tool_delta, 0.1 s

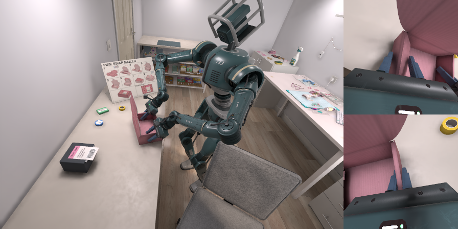R -135 705 859, -63 74 -24, -35 1 94, 9. L -67 687 672, -68 73 -1, -33 -29 90, 42. Base. Camera 1551, 6 61 79, 100 -10 0

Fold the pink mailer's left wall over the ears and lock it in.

R498498503501504500497 L488497514510507508499 B500500500
